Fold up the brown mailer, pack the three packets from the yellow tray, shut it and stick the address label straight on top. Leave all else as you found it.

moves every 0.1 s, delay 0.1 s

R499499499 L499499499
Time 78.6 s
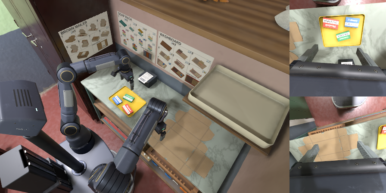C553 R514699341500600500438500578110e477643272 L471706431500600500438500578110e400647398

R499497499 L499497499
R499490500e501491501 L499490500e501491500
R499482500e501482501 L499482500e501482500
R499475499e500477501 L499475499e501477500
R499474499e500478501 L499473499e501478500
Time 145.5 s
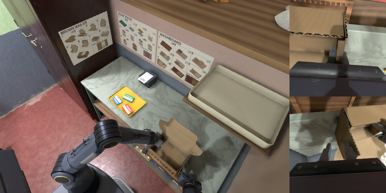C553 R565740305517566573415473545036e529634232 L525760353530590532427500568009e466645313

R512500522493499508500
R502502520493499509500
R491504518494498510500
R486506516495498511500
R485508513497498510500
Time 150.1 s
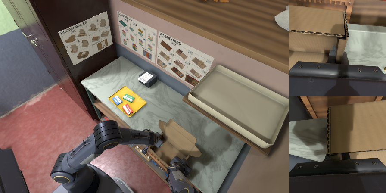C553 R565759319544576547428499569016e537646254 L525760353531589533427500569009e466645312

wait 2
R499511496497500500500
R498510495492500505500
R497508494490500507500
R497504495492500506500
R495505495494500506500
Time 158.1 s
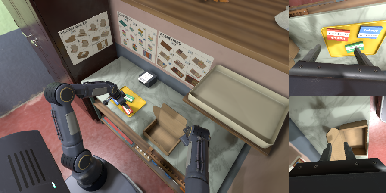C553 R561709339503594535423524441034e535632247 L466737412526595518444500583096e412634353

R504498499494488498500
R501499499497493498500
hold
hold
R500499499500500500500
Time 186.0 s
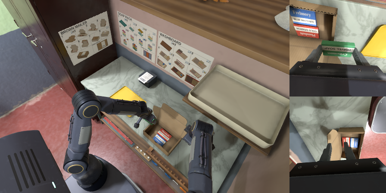C553 R562709339501596529431522431034e536634249 L514736376522594526424500565084e449630334

L539502461500504500500
L534510466500503500500
L527516473500502499500
L515512485
L504503495
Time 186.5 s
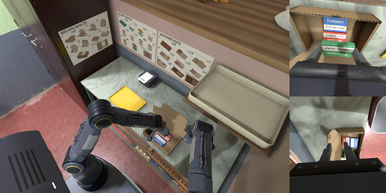C553 R562709339501596529431522431034e536634249 L532741359523594525427500569084e462635327

hold
hold
hold
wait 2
L498499501
hold
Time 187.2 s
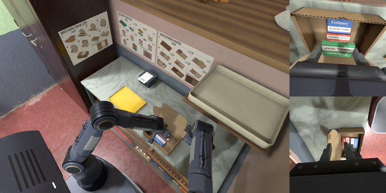C553 R562709339501596529431522431034e536634249 L532742358524594525427500569084e462635327

hold
hold
L499515499
L498530498500500501500
L497533499
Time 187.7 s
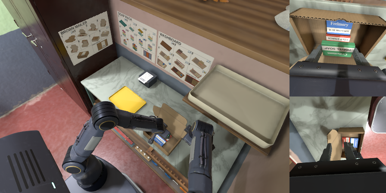C553 R562709339501596529431522431034e536633249 L532746358524594525427500569084e463635327

L498526499
L498520499
L499514499
L499507499
hold
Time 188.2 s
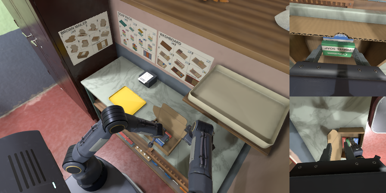C553 R562709339501596529431522431034e536633249 L532758358523594525427499569084e471642327

hold
hold
L499499500499500500515
hold
hold
hold
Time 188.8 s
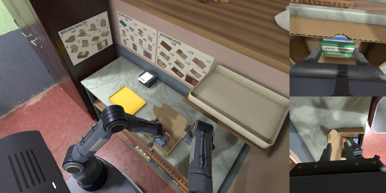C553 R562709339501596529431522431034e536634249 L532758358523594524427500569084e471642327

hold
hold
L499496499
L499479499
L498461499
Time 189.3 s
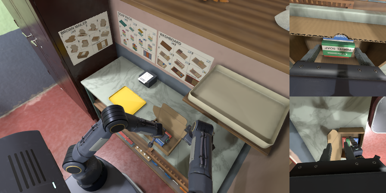C553 R562709339501596529431522431034e536634249 L532757358523594524427500569099e469640327

L497451501
L494454504500502500460
L491464510500508499460
L487476514499515498460
L483484518498519497460
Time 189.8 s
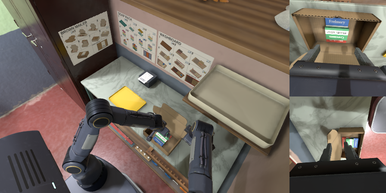C553 R562709339501596529431522431034e536634249 L529735361526594522433501574088e452631332

L482487520498519497460
L481487522498519497474
L480487521498519497500
L480487520498519497500
L481488520498520497500
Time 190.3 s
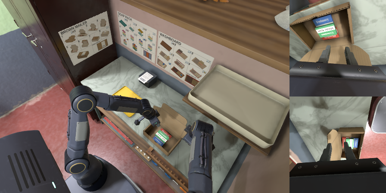C553 R562709339501596529431522431034e536634249 L519728372536593507463507593040e434632347

L482488521498520497500
L483488522498520497500
L487490518498520497500
L490493514498519498500
L492494511499519498500
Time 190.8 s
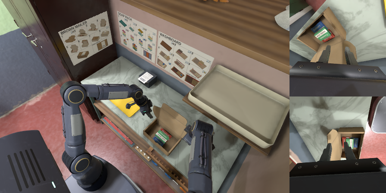C553 R562709339501596529431522431034e536634249 L512723382541591492495511599040e425635355

L493494511499520497500
L494494512498520497500
L494494513498520497500
L494494512498519497500
L494494512498519497500
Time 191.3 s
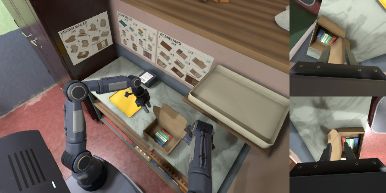C553 R562709339501596529431522431034e536633249 L508720389538588473534514593040e423644365

L496495511498519497500
L500496512498518498500
L511498517499512499500
L520500520
L516500513
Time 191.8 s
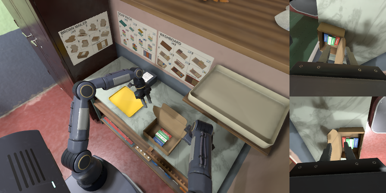C553 R562709339501596529431522431034e536633249 L509718396532586460559515579040e429652372

hold
hold
L499499499500500499500
hold
L500500499
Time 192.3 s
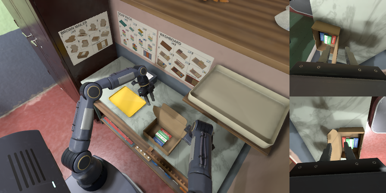C553 R562709339501596529431522431034e536633249 L513718400532586460560515579040e434656374

L501501498
L504510493501499500500
L508519488
L508521487501499500500
L507519489
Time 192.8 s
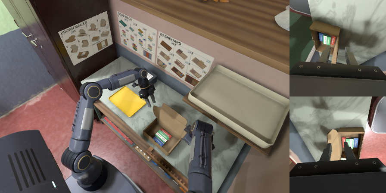C553 R562709339501596529431522431034e536633249 L515722398533586460559514579040e434656374

L506516492
L505513493
L503507495
hold
hold
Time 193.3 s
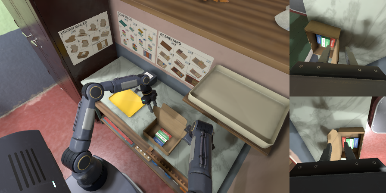C553 R562709339501596529431522431034e536633249 L518730394533586461559514580040e436658375

L499499499500500499460
hold
hold
hold
hold
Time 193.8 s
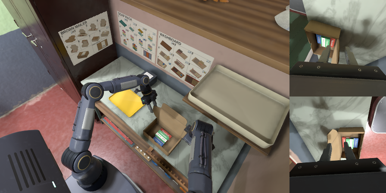C553 R562709339501596529431522431034e536633249 L518730394534586461559513580035e435658375

hold
hold
hold
L499500499501500500500
L497501496505500496500
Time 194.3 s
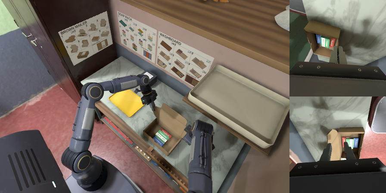C553 R562709339501596529431522431034e536633249 L518730394534586461559513580002e435657375

L494501494510500492500
L493502492512500489500
L492503492512500489500
L492503492512500489500
L493503493511500490500
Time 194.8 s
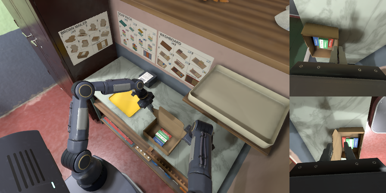C553 R562709339501596529431522431034e536633249 L516730391547585475559492581002e425650371

L496503495508500494500
hold
hold
hold
hold
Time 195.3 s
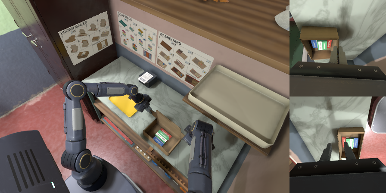C553 R562709339501596529431522431034e537634250 L514731389555582484557478579002e419647369

Re495498504
Re489495507
Re486494509
Re486494509
R499499499500500500500e486494509
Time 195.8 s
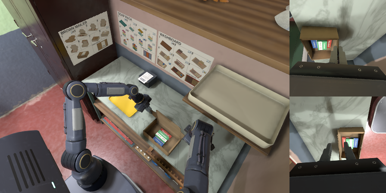C553 R562709339501596529431522431034e531631252 L514731389555582484557478579002e419647369

Re487495509
Re487495510
R500500499e486496511
Re489497509
hold
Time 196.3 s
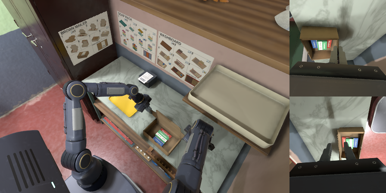C553 R562709339501596529431522431034e525629256 L514731389555582484557478579002e419647369

hold
hold
R500512502
R500525506
R500528507499500500500
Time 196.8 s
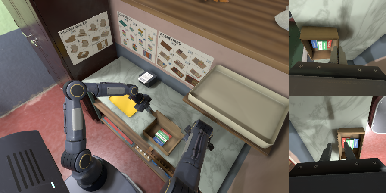C553 R562713340501596529431522431034e524629258 L514731389555582484557478579002e419647369

R500523505
R500518504
R500515504
R499509503
R499503500
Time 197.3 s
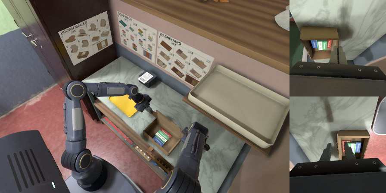C553 R562724343501596528431521430034e527633265 L514731389555582484557478579002e419647369

hold
R500499499500500500466
hold
hold
hold
hold
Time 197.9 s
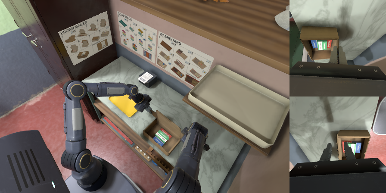C553 R562724343501596528431521430027e527633265 L514731389555582484557478579002e419647369

hold
hold
hold
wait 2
R498500498502508501500 L499502497499494499500
R496501497503515503500 L498503495498486498500
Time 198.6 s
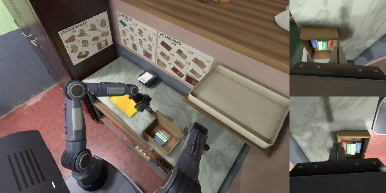C553 R562724343501596529431522431002e527632264 L514731389555582484556478580002e418646368

R495501496503518503500 L497503494497483497500
R494501497503519504500 L497503494497483498500
R495502497502519504500 L498503494497483498500
R495502497502518504500 L499503493497482498500
R494502497502518503500 L499503493497482498500
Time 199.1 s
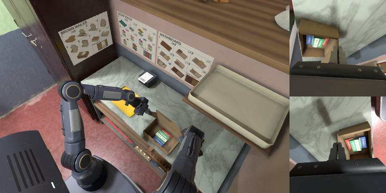C553 R560725341506594533411520459002e522630263 L512732386562579498529480594002e417640362

R494502498502519503500 L500503492497482498500
R494502498502518503500e486497505 L500503492497483498500
R494502499502518503500e485497506 L500503492497483498500
R494502499502519503500e486497506 L501503492497483498500
R494501499502518503500e486498506 L501503492497483498500
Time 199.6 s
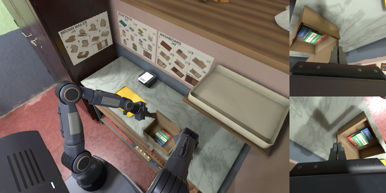C553 R558725340512593534402517488002e517628264 L512732383564576513499484599002e420635356

R494501499502518503500 L502503492497483497500
R494501500503518503500 L502503492497483497500
R494501500503518503500 L503503492497483497500
R494501501503518503500 L503503492497483497500
R494501501503518503500 L503503492497484497500
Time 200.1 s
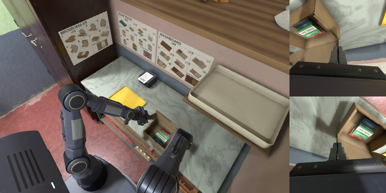C553 R554726341520592534404511525002e507626267 L513733380561573531464490593002e433628341

R494501501503518503500 L503503492497484497500
R494501501503518503500 L503503493497483497500
R495501501503518503500 L504503493498483496500
R495501501504518503500 L505503493498483496500
R495501501504518503500 L505503494498484496500
